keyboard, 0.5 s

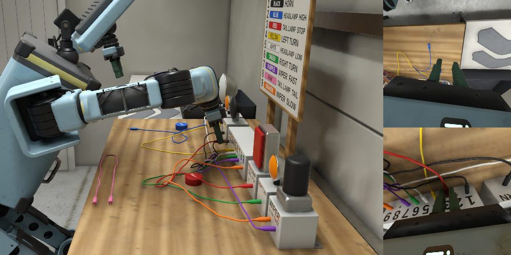R 114 458 1346, 31 95 4, -8 -2 100, 10. L -305 302 1724, 26 96 -5, 18 0 98, 26. Base. Camera 519, 1 30 96, 100 -3 0

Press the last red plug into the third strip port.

R> d2 f13 x10
